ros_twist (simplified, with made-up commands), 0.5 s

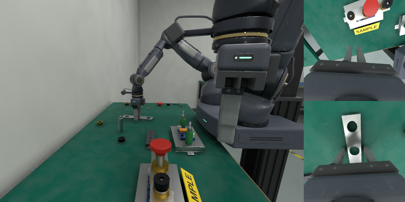R 515 -132 15, 0 0 -100, -16 -99 0, 59. L 302 486 217, 0 0 -100, -35 -94 0, 15. Base. Camera 413 696 314, 2 -97 -23, -100 -2 1

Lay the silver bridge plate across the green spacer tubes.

right_twist: {linear: {x: -0.001, y: -0.001, z: -0.001}, angular: {x: -0.01, y: 0.00, z: 0.00}}
right_gripper: {position: 0.032}
left_twist: {linear: {x: 0.000, y: 0.000, z: 0.000}, angular: {x: 0.00, y: 0.00, z: 0.00}}
left_gripper: {position: 0.015}
cmd_vel: {linear: {x: 0.000, y: 0.000}, angular: {z: 0.000}}
